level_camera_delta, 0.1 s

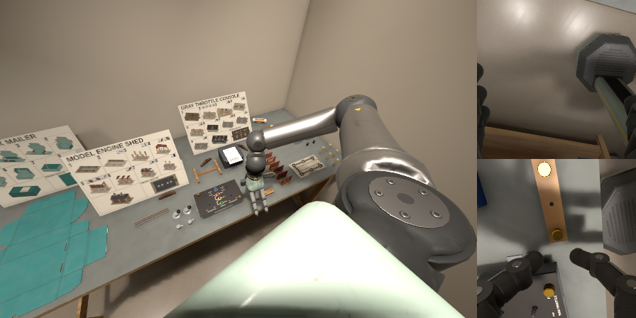R 66 670 373, 1 100 1, 33 0 -94, 24, tips 0 -22 145, 23 103 129, 0 20 146, -23 102 129. L -548 357 -134, 0 100 0, 82 0 57, 126, tips 0 76 145, 23 -74 147, 0 -74 147, -23 -74 147. Base. Head -34 49. Camera 740, 0 75 66, 100 0 0

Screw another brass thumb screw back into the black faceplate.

R506517500500488499501t500500500i500499501m500500500r500500499 L500500500 B500500500
